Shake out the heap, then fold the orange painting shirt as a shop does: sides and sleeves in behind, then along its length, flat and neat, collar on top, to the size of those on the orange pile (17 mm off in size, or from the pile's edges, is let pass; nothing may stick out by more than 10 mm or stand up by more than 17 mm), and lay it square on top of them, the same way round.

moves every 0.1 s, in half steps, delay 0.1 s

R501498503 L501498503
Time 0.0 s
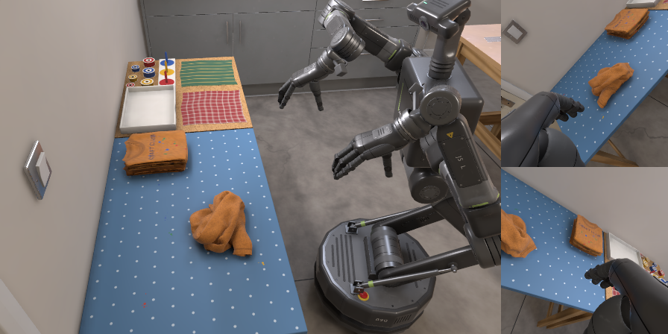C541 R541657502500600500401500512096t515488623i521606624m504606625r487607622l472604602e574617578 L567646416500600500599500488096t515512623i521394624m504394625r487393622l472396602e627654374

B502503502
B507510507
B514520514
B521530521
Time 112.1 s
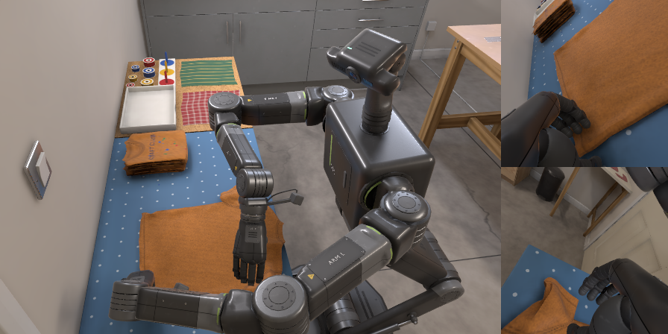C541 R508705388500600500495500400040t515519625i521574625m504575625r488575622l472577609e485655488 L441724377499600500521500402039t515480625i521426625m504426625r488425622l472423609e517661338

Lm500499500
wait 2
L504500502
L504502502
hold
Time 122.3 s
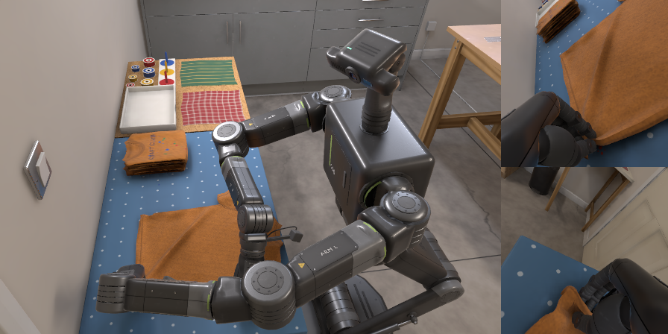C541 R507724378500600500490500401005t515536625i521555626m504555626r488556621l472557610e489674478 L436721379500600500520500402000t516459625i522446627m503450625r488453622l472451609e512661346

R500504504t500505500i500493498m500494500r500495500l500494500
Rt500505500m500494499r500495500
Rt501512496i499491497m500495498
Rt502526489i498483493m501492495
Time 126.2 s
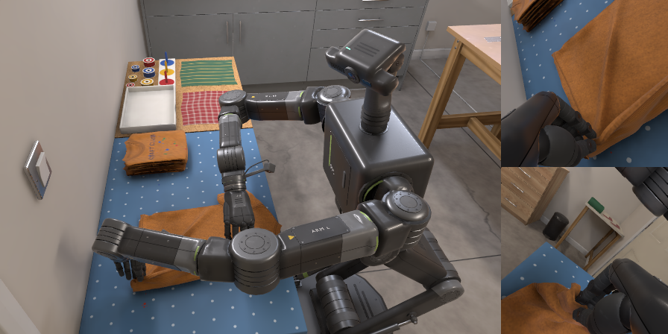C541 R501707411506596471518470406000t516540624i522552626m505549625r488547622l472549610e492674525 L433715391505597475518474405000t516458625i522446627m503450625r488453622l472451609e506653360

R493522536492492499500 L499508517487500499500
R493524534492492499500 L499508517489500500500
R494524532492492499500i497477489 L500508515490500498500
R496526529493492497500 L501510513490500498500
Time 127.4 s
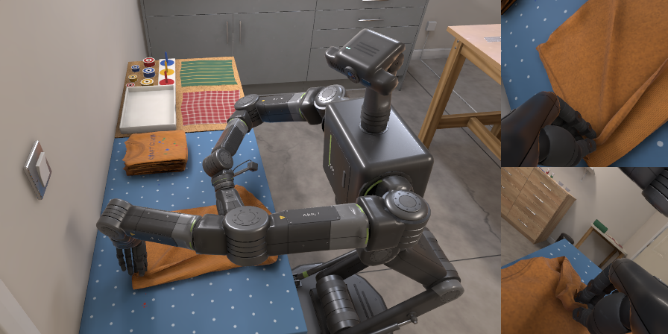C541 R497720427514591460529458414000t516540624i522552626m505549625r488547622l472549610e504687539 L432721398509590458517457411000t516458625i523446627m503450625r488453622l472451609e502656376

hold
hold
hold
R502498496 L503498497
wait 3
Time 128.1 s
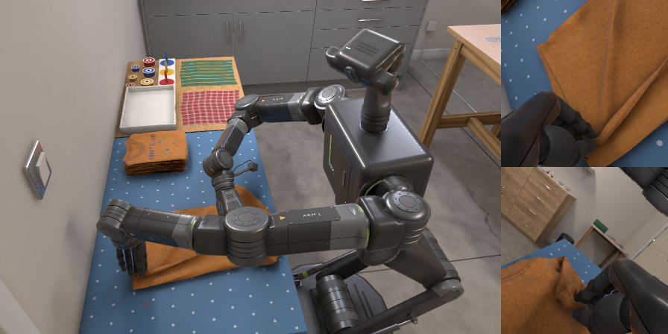C541 R497720427514591460529458414000t516540624i522552626m505549625r488547622l472549610e504687539 L432721397509590458517457411000t516458625i523446627m503450625r488453622l472451609e502656375

R502496501501496503500 L504496502
R498492504503492503500 L502494505
R496490505504490502500e489488491 L501492507
R496492505504488502500e486488487 L500492509
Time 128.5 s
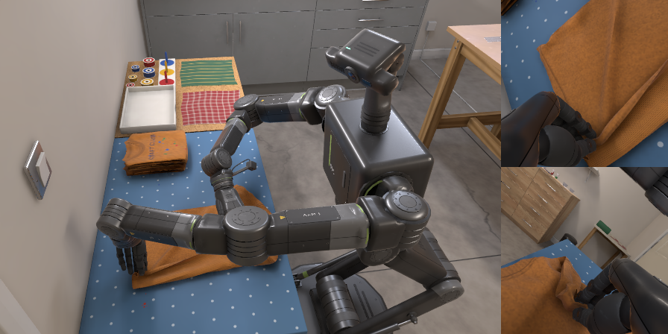C541 R497719427514591462533459415000t516540624i522552626m505549625r488547622l472549610e503687538 L432720398509590458517457411000t516458625i523446627m503450625r488453622l472451609e502656376

R497494503505486502500 L500494511
R496496505505484502500 L500496511
R494496504505484502500 L501496512
R494498504504484502500 L501500512
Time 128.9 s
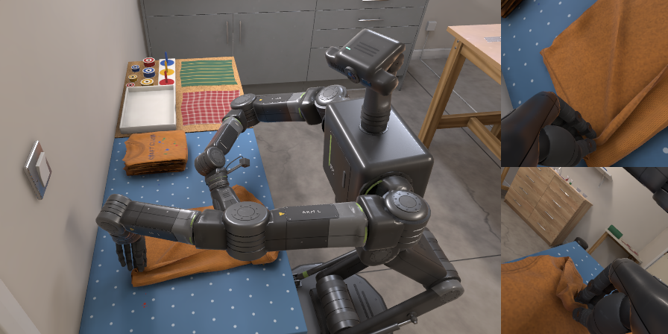C541 R495719429517593467542463417000t516540624i522552626m505549625r488547622l472549610e501685536 L431720401509591458517458411000t516458625i523446627m503450625r488453622l472451609e502656379

R497500503504484502500 L501502513
R496502505504486502500 L501504512
R498504504504488502500 L502504510
R499504502502490501500 L503504508
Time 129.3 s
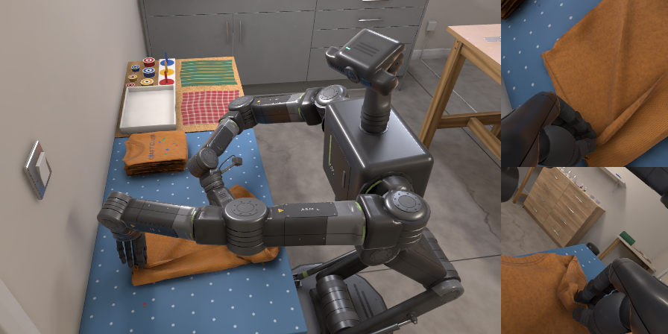C541 R494719430519594471551465422000t516540624i522552626m505549625r488547622l472549610e499684532 L430721403509590458517457411000t516458625i523446627m503450625r488453622l472451609e501657383

R500502500
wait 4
Rt503533483i497478490 Lt503467483
Rt502524489i497485493m499495497r500503500l500502500 L504496500t502476489i497516493m501504497r500497500l500497500
R500498500t500508497i499496498m499503499r500507500l500505500 Lt500493496i498505497m501497499r500493500l499494500
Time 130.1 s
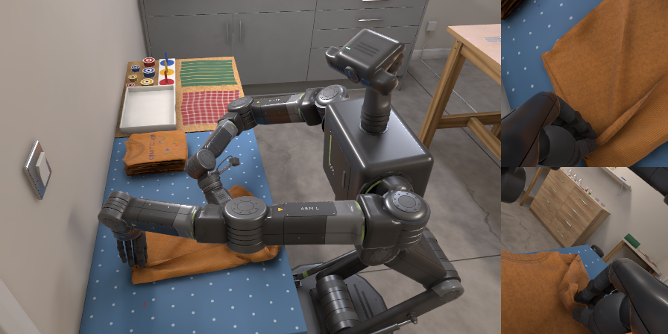C541 R494720430520594472554466423000t516540624i522552626m505549625r488547622l472549610e498685531 L430721404509590458517457411000t516458625i523446627m503450625r488453622l472451609e501658385

Rt499498500i501503499m499507500r500507500l500507500 Lt499504500i499498499m501493501r500491500l500493500
Rt500496500i502503499m500508501r500507500l500508500 Lt499506500i500498499m501494501r500493500l501494500
R503498499t499496500i501502498m501506500 Lt499506500i500499498m500495501r500496500l501495500
Rm500503500 Lt499504500i500499499m500498500
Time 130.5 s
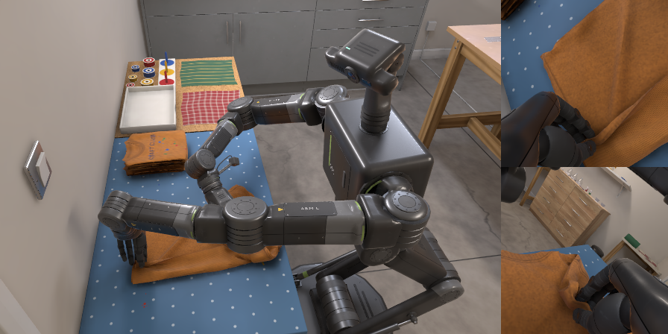C541 R494720430520594472554466423001t515539624i521556626m504555625r488554622l472556609e498685531 L430721404509590458517457411002t516461624i521444626m504444625r488445622l472444609e501658385

Rt500499500i500501500m501500500 Lt500501500m499500500
Rt500498500i500502501m500501500r500503500l501502500 Lt500501500i500498501m500499500r500498500l500497500
hold
R502496501t500497500i500503500m500504500r500504500l500504500 L504496502t500503500i500497500m500497500r500496500l500496500
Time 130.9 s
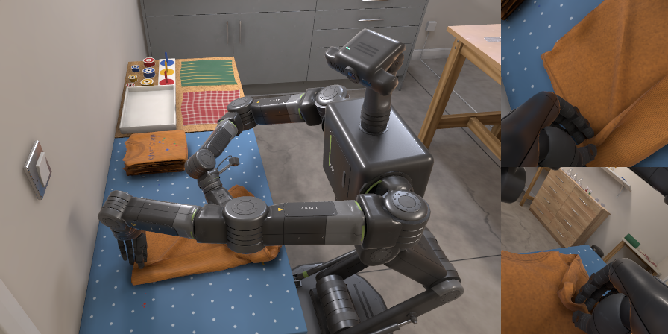C541 R494720430520594472554466423007t515536624i521558625m504558625r488558622l472560609e498685531 L430721404509590458517457411007t515464624i521442625m504442625r488442622l473440609e501658385

Lm500497500
R500496500t500498500 Li500498500
hold
Rt500497500i500503500m500502500r500503500l500503500 L503496499t500503500i500497500m500497500r500497500l500497500
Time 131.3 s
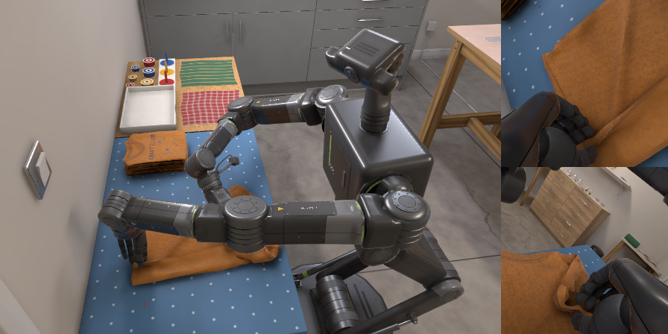C541 R494720430520594472554466423013t515533624i521560625m504561625r488561622l472563609e498685531 L430721405509590458517457411013t515467624i521440625m504439625r488439622l473437609e501658385

Lm500498500
R502496501 Li500498500l500498500
hold
Rt500498500i500502500m500502500r500502500l500502500 L504496500t500502500i500498500m500498500r500498500l500498500
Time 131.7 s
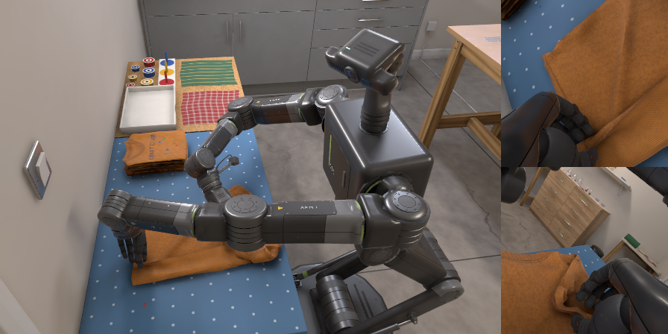C541 R494719431520594472554466423017t515531624i521563625m504563625r488564622l472566609e498684531 L430721405509590458517457411018t515470624i521437625m504437625r487436622l472434609e501658386

Li500498500
R502498501t500497500i500503500m500503500r500503500l500503500 L504496500t500503500i500497500m500497500r500497500l500497500
Rt500497500i500503500m500503500r500503500l501503500 L504496502t500503500i500497500m500497500r500497500l500497500
R500498500
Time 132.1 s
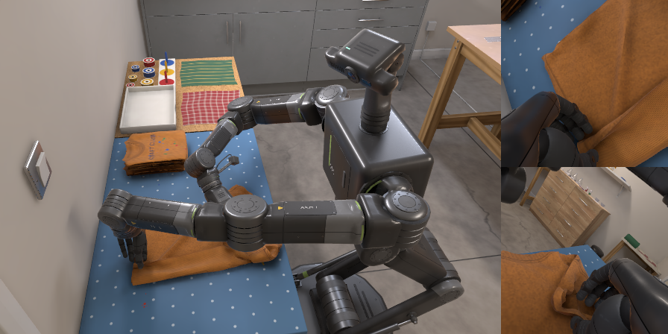C541 R493719431520594472554466423022t515528624i521566625m504565625r488566622l472568609e498684531 L430721405509590458517457411022t515472624i521435625m504435625r487434622l472432609e501658386

hold
hold
R503496499
hold
hold
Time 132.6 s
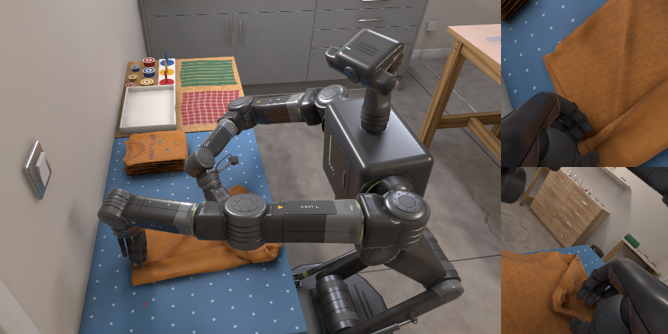C541 R493719431520594472554466423026t514527624i521567625m504567625r488568622l473570609e498684531 L430720405509590458517457411026t514474624i521433625m504433625r487432622l472430609e501658387

R502498501t501499500m500501500 L504496500m500499500
R498492510i500501500r500501500l500501500 L504490511t501501500i500499500r500499500l500499500
R495486520t500498500i500502500m500502500r500502500l500502500 L505484524t501502500i500498500m500498500r500498500l500498500
R491480531499500502500t500498500 L505480528
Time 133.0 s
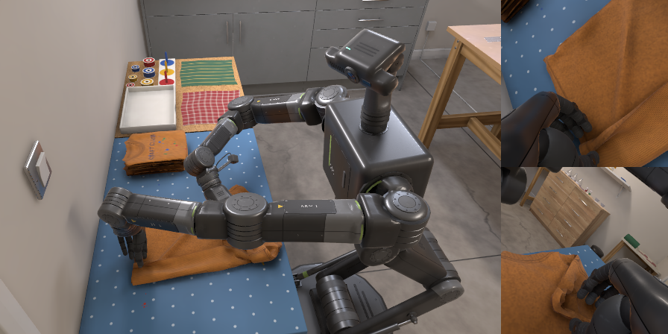C541 R493718432520594472554466423027t515526624i521568625m504568625r488568622l473570609e498684532 L430719407509591458517458411027t515474624i521432625m504432625r487432622l472430609e501657387

R487478534t500497500i500502500m500502500r500502500l500502500 L506478525t500503500i500498500m500498500r500498500l500498500
R484474537502504501500t500498500 L509476515504500502500i500498500
R482472536504506502500t500498500i500502500m500502500r500502500l500502500e506472527 L513472506505498502500t500502500i500498500m500498500r500498500l500498500
R479470537507510503500 L517472497509494504500i500498500l500498500e500484428
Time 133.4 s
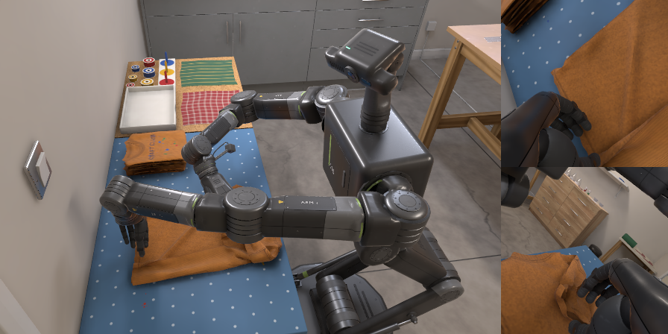C541 R489714440519594472553466422032t515523624i521570625m504570625r488571622l473572609e500682537 L431715412508591459517459411032t515477624i521430625m504430625r487429622l472428609e501655389

R477470536509516504500t500498500i500502500m500502500r500502500l500503500 L518470499514494504500t500502500i500498500m500497500r500498500l500497500
R476470535511522505500m500502500 L518472499517492506500
R474470534513524506500t500497500i500502500m500502500r500502500l500502500 L520472500520490505500t500503500i500498500m500498500r500498500l500498500
R473472532515526507500t500498500 L521474498522490505500
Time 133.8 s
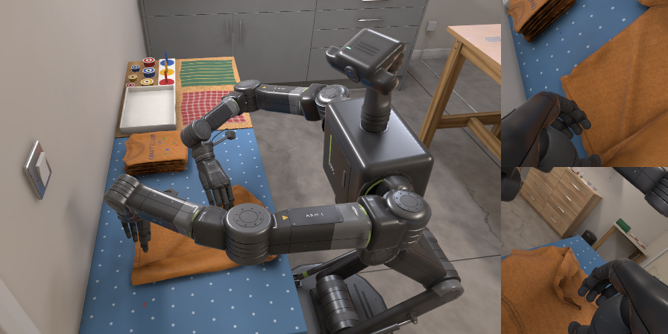C541 R484708448512596476543473414036t515522624i521572625m504572625r488573622l473575610e502675544 L434710412507595469523468408036t515478624i521428625m504427625r487427622l472425609e502652373

R475474526515526507500t500498500i500502500m500502500r500502500l500501500 L521476498522490505500i500498500m500499500r500498500l500499500
R479478521513524506500 L520480496522490505500
R482480516511522505500 L517482497518492504500
R490488509507514503500 L512490499510496502500
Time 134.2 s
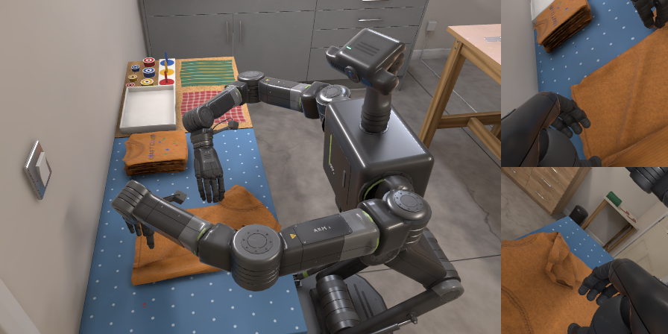C541 R478703454504599484528484405040t515520624i521574625m504574625r488575622l473576610e505669549 L437705413504599484531484406039t515480624i521426625m504426626r487425622l472424609e506651359

L504496500504498502500
hold
hold
R484498506502500501500 L522490495504502500500t500503500i500498500m500498500r500498500l500497500
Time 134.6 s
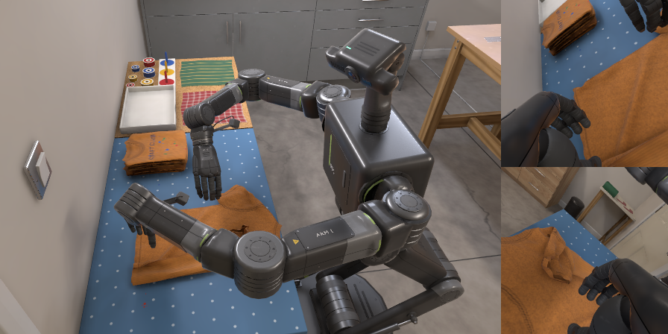C541 R477702455503599486524486404040t515520624i521574625m504575625r488575622l473576610e505667550 L438705413504599487533486406040t515480624i521426625m504426626r487425622l472424609e507652356

R465498515504502502500 L543482491508504501500m500497500r500497500e521492453
R452496520506504501500 L559478487512504503500t500505500i500495500m500495500r500495500l500495500e531492435
R446496522 L565478487514504504500t500502500i500498500m500498500r500498500l500498500e536496433
R441496520506502501500 L571480488514506504500t500506500i500494500m500494500r500494500l500494500
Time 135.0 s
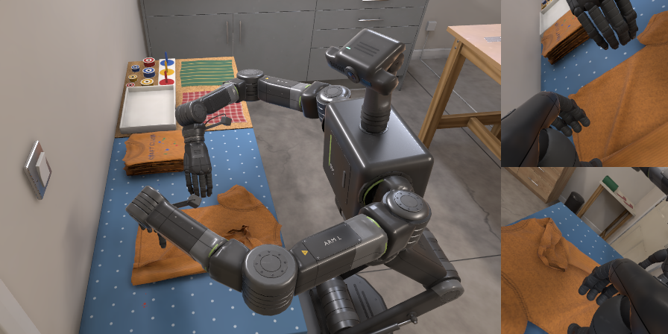C541 R469702458502599489522489403040t515520624i521574625m504575625r488575622l473576610e504667549 L447702412502600493530493405047t515484624i521422625m504422626r487421622l472420609e512650347

R437498518505504502500 L577480489514506502500t500502500i500498500m500498500r500498500l500498500
R436498515505504502500 L583484491514506502500t500507500i500493500m500493500r500493500l501493500
R438498512505502502500e475488467 L586486495514506502500t500502500i500499500m500499500r500499500l501499500e551506440
R441496504506502501500 L590490501514506502500t500507500i500494500m500494500r500494500l500494499e550504448
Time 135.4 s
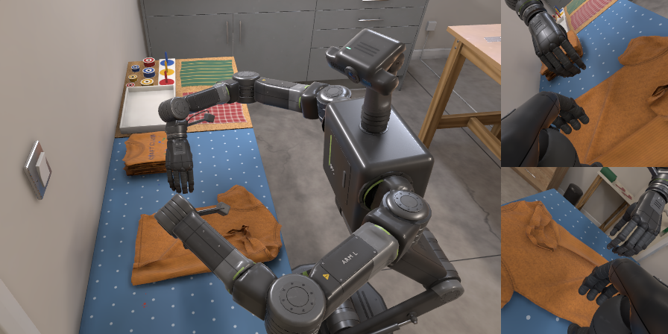C541 R455702462502600492520492402040t515520624i521574625m504575625r488575622l473576610e500666544 L463698410498600503526503404057t515489624i521417625m504417626r487416622l472413610e522651332

R443498496505502502500 L592494504513506501500t500502500i500499500m500499500r500499500l500499500e549508454
R445504491505500502500 L591500508511506500500t500507500i500493500m500493500r500493500l500494499e547510459
R448506488505500502500 L589504511511506500500t500501500i500498500m501498500r500499500l500499500e545510463
R453510483 L589510511511506500500t500507500i500493500m501493500r500493500l500495498e543512467
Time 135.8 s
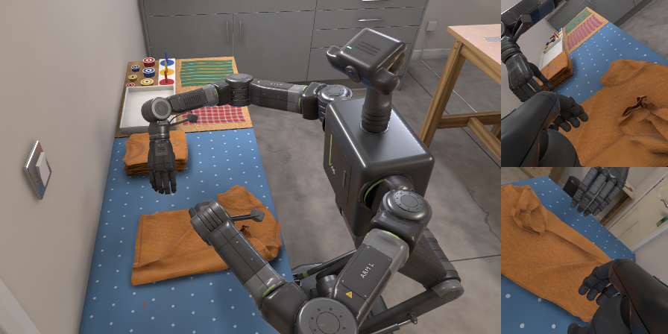C541 R442703461501600496520496402040t515520624i521574625m504575625r488575622l473576610e494664535 L482698412497599512522512403067t515494624i521412625m503413626r487412622l472409609e533652322

R454512480504500502500 L587510511510506502500t500502500i500498500m500498500r500498500l500499500
R461516478 L583514511508506501500t500507500i500493500m500493500r500493500l500494498
R465518476504498502500 L580516512507506499500t500502500i500498500m500498500r500498500l500498499
R469518475 L573518513504504500500t500507500i500493500m500493500r500493500l500495498
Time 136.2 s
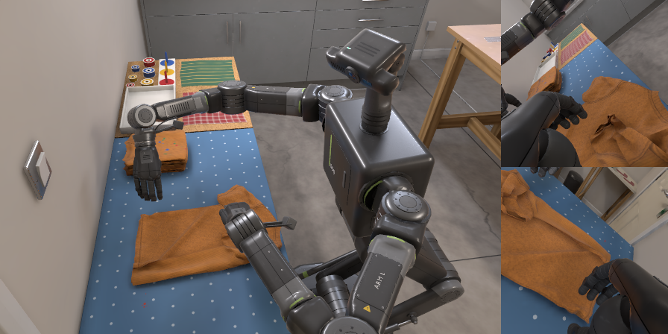C541 R433706457501600498520498402040t515520624i521574625m504575625r488575622l473576610e489664523 L500701415496598519518519403077t515499624i521407626m504407626r487406622l472405607e542655316

R475516473 L567518512504504500500t500503500i500498500m500498500r500498500l500498499
R481516474501500503500 L559518511504504500500t501507500i500493500m500493500r500493500l500493497e520506489
R486512476 L549516509t501509499i500492499m500490500r500490499l500492496
R492506488502498501500 L530508507502502501500
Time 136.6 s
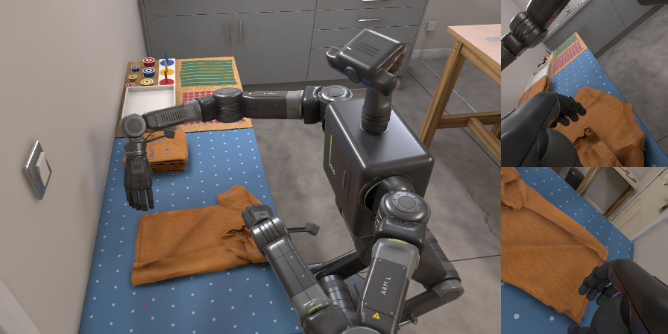C541 R428711451500600500521500402040t515520624i521574625m504575625r488575622l473576610e486664512 L513705417497598522515522404090t515506624i522400626m504401626r487401622l472401605e547657313

R497500497
hold
hold
hold
hold
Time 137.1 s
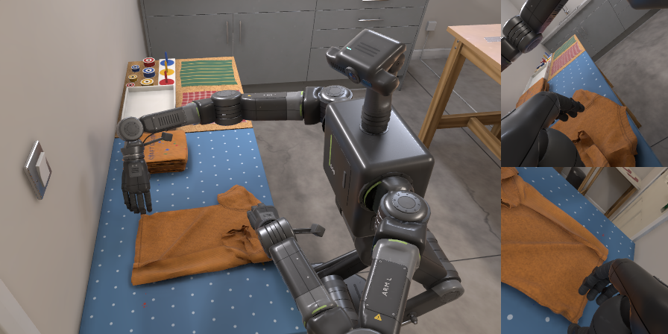C541 R427711450500600500522500402040t515520624i521574625m504575625r488575622l473576610e485664508 L515705418497597523515523404096t515512623i522395624m504394626r487393621l472396602e549658312

R503498503
L501500503
hold
hold
hold
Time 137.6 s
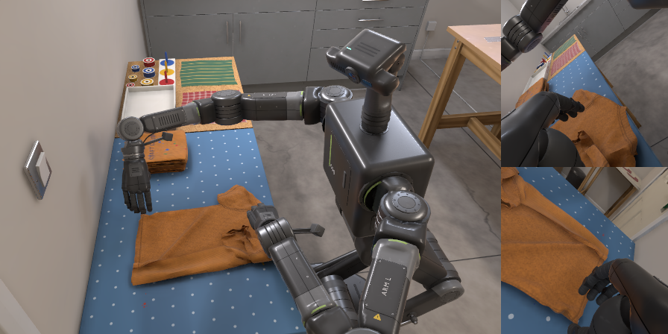C541 R427711450500600500522500402040t515520624i521574625m504575625r488575622l473576610e485664509 L515706418497597523515523404096t515512623i522395624m504394626r487393621l472396602e548658313

L496504514
L492512527
R501498503 L490518537500498500500
L488520541
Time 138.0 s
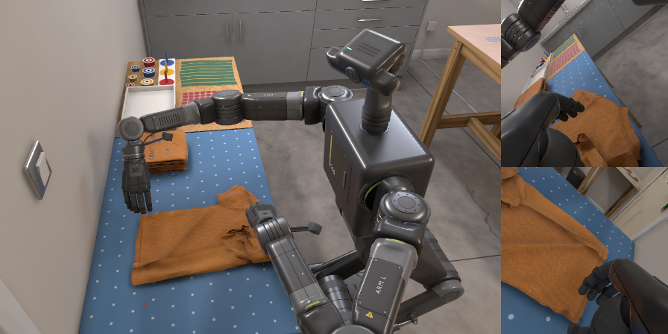C541 R427711450500600500522500402040t515520624i521574625m504575625r488575622l473576610e486664509 L514708421497597522515523404096t515512623i522395624m504394626r487393621l472396602e545658314

L492518538
L494516532
L496508518
hold
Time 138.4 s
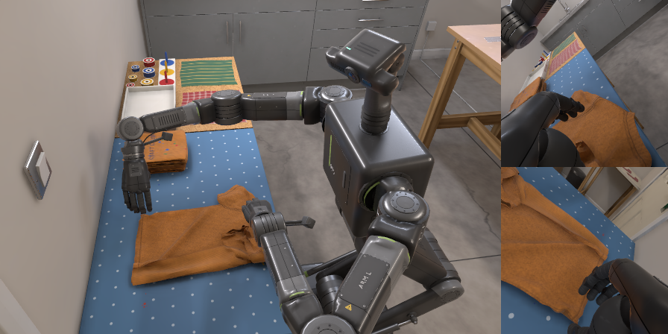C541 R427711450500600500522500402040t515520624i521574625m504575625r488575622l473576610e486664509 L512712429497597522515523404096t515512623i522395624m504394626r487393621l472396602e536661320

hold
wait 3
L501502503
L501508503
L501510503
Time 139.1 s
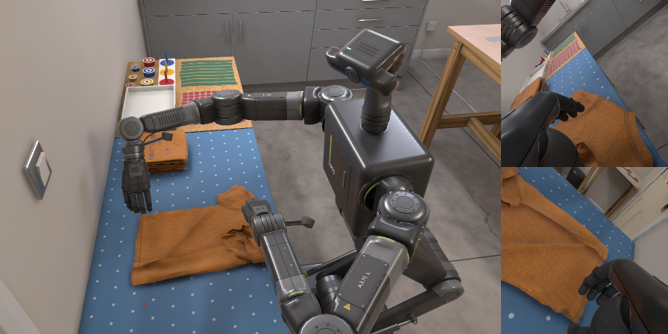C541 R427711450500600500522500402040t515520624i521574625m504575625r488575622l473576610e486664509 L511712429496597523516523404096t515512623i522395624m504394626r487393621l472396602e536662320

L502510501
L502510501497500501500
L499510502
L499510502
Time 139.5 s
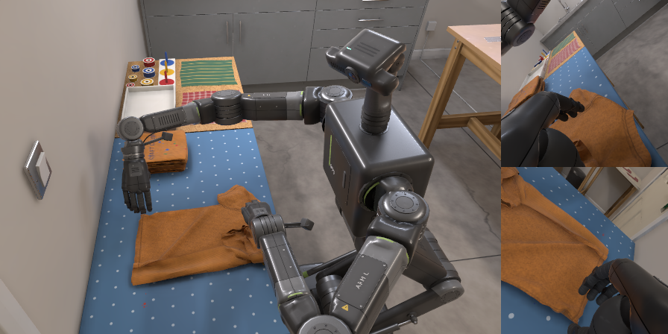C541 R427711450500600500522500402040t515520624i521574625m504575625r488575622l473576610e486664509 L511714429496597522515522404096t515512623i522395624m504394626r487393621l472396602e535663321

L499510502e497500501
L502510501
L501508503
L501510503
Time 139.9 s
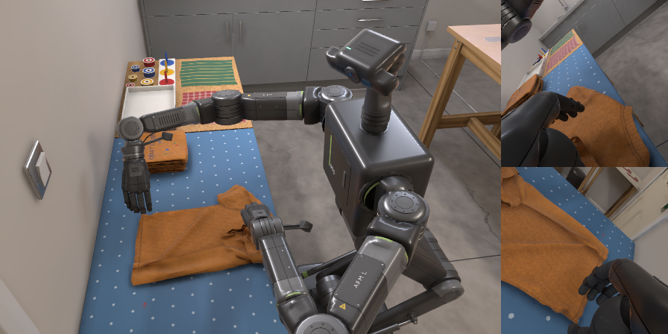C541 R427711450500600500522500402040t515520624i521574625m504575625r488575622l473576610e486664509 L511717429496598522515522404096t515512623i522395624m504394626r487393621l472396602e535664321

L501510503
L502510501
L502510501
L501510503
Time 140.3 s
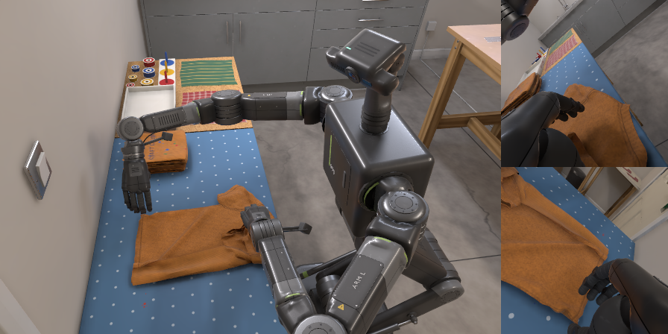C541 R427711450500600500522500402040t515520624i521574625m504575625r488575622l473576610e486664509 L511719430496598521515522404096t515512623i522395624m504394626r487393621l472396602e534665322

L501510503
L501510503
L502498501
hold
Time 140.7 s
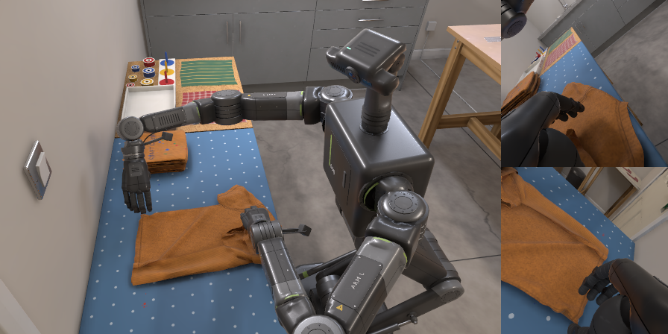C541 R427711450500600500522500402040t515520624i521574625m504575625r488575622l473576610e486664509 L511721430496598521515522404096t515513623i522395624m504394626r487393621l472396602e534666322

hold
Lt500499500
hold
hold
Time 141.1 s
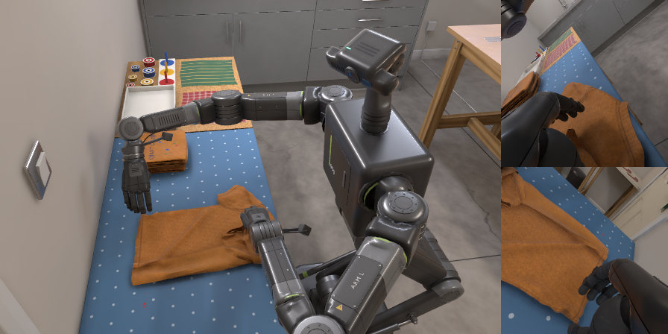C541 R427711450500600500522500402040t515520624i521574625m504575625r488575622l473576610e486664509 L511721430496598521515521404096t515513623i522395624m504394626r487393621l472396602e534666322

L506498501
L510498502
L513500501
L516500503t500499500
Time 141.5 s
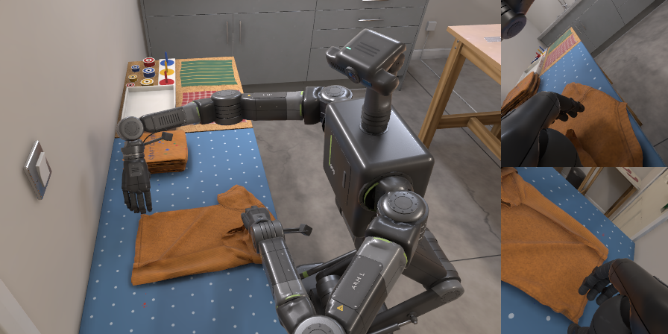C541 R427711450500600500522500402040t515520624i521574625m504575625r488575622l473576610e486664509 L511721430496598521515522404096t515512623i522395624m504394626r487393621l472396602e535666322

L517500501
L519498502
L516498503t502499500
L518500504
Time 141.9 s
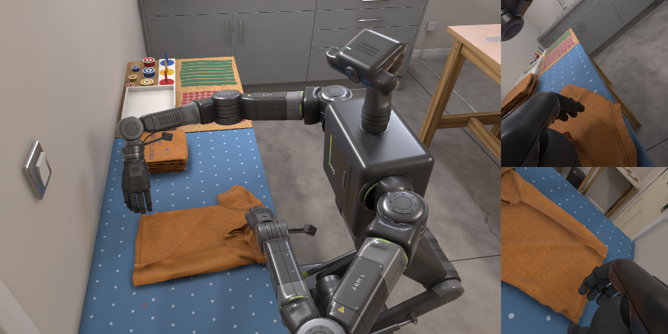C541 R427711450500600500522500402040t515520624i521574625m504575625r488575622l473576610e486664509 L515721430496598521515522404096t514511623i522395624m504394626r487393621l472396602e535667321

L516500503t502499500
L517498501t502498501
L514498502t502498501
L511500500t502498501
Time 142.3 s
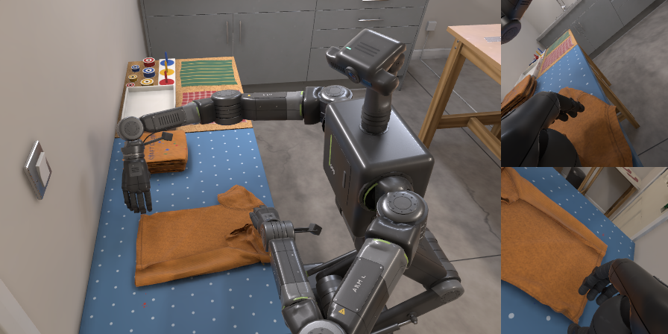C541 R427711450500600500522500402040t515520624i521574625m504575625r488575622l473576610e486664509 L518721430496598521515522404096t515510623i522395624m504394626r487393621l472396602e536668321

L506500501
Lt502499500
hold
hold
hold
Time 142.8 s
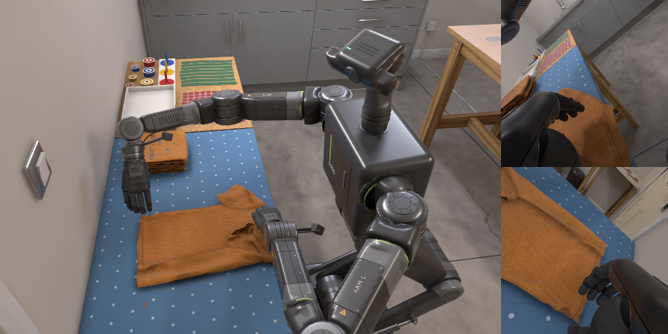C541 R427711450500600500522500402040t515520624i521574625m504575625r488575622l473576610e486664509 L519721430496598521515522404096t516508623i522395624m504394626r487393621l472396602e537669321

hold
L502482501
L501464498503500499500t501498500i499501500m500502499r500502500l500501501
L500450496t500501500i499500500m500501499r500501500l499500500
L496446494t498499502i500502501m500502500r500504500l500502501
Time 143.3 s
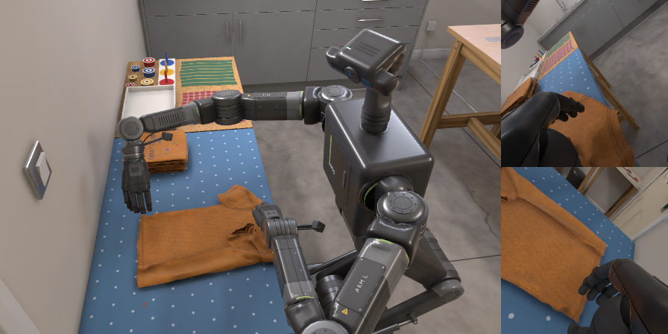C541 R427711450500600500522500402040t515520624i521574625m504575625r488575622l473576610e486664509 L519716430497597522515522404096t517507623i521396625m504395625r487394621l472397603e537667320

L491444491497500501500i500504501m500504500r500504500l500503501
L484442486494498499500t499494501i500505501l500501500
L478442481488496497500i500506500m500505500r500506500l500503502e496448498
L470446478485494495500t500495500i500505500m500505500r500506500l500506503e492446503
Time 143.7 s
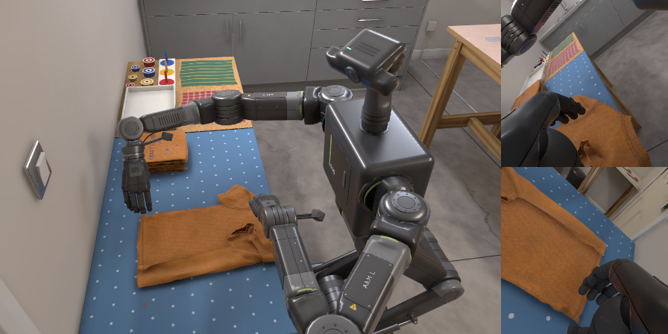C541 R427711450500600500522500402040t515520624i521574625m504575625r488575622l473576610e486664509 L516705427497598519517520403090t515505624i521400626m504399625r487398621l472399604e537659319

L465452476482492496500t500496500i500504500m500505500r500506500l500506503
L463456475482492496500t500496500i500505500m500505500r500506500l500506503
L465462476482494496500t500495500m500505500r500506500l500504502
L470472480484494497500i500504500m500505500
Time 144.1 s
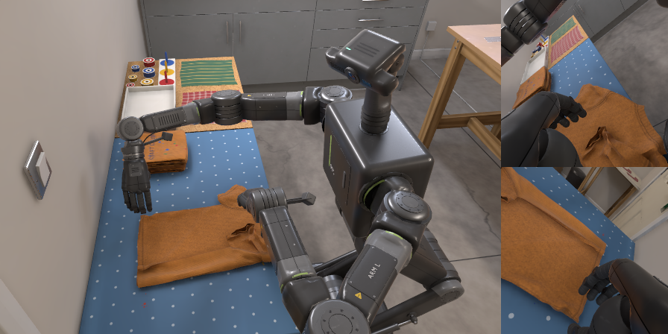C541 R427711450500600500522500402040t515520624i521574625m504575625r488575622l473576610e485664509 L509695421499600507522507403079t515499624i521406626m504405625r487406621l472405607e536649320

L482484487489496500500t499500500i500499500m500501500
Lt500492500i500505500m500502500
Lt500499500i500502500m500502500
Lt500493500i500503500
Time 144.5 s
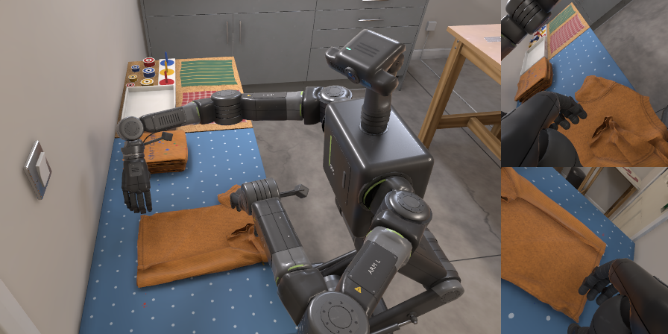C541 R427711450500600500522500402040t515520624i521574625m504575625r488575622l473576610e485664509 L505693419500600501524501403071t515494625i521410626m504408625r487409621l472408608e535645321

L502498505t500501500i500501500m500502500r500502500l500502501
L499504522500498500500t500498500m500501500
L495510540500494500500t500493500i500505500m500502500r500504500l500503501
L492514558500492500500t500499500i500503500m500504500
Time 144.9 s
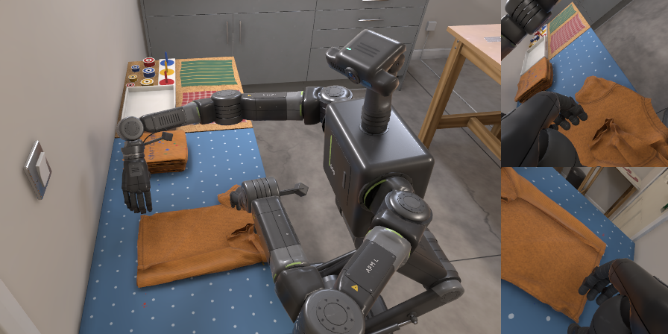C541 R427711450500600500522500402040t515520624i521574625m504575625r488575622l473576610e485664509 L505693421500600501525501403067t515492625i521412626m504410625r487411621l472410609e533645322

L489514568500492500500t500492500i500504500m500503500r500505500l501504500e445492554
L488518576500492500500t500501500i500501500r500502500l500501500e441488568
L488520580499490502500t500498500i500505500m500505500r500505500l500504500e441496572
L488520585499488502500l500504500e442502581
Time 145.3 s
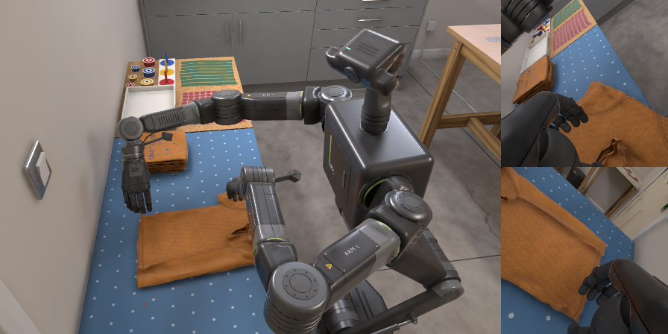C541 R427711450500600500522500402040t515520624i521574625m504575625r488575622l473576610e486664509 L502697436501600500531500405058t515487625i521416626m504413625r487415621l472413609e522644333

L488520586499488502500t500497500i500505500m500505500r500505500
L488520586502490501500i500503500m500505500r500504500l500504500
L487520582502490501500t500495500i500503500m500502500r500505500l500504500
L489520574499490502500t501484497i500509499m500504499l500504500
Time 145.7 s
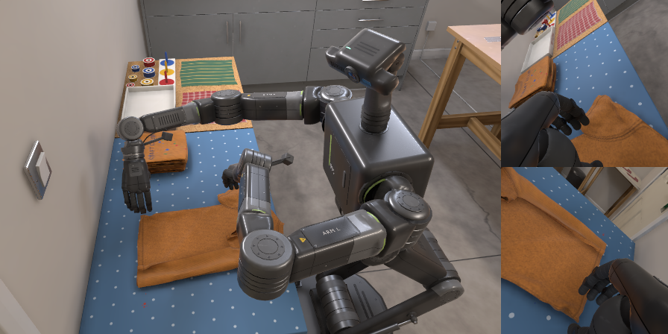C541 R427711451500600500522500402040t515520624i521574625m504575625r488575622l473576610e486664509 L499702454501600500539500408050t515485625i521421626m504420625r487421621l472419609e510645351

L491516568499490502500t500497500i500504500m500504500r500504500
L493514560502492501500t499500500m500505500l500502500e481508562
L494512548502494501500t500501500i500501500m500500501
L497506527t500502500i500499500m500502500
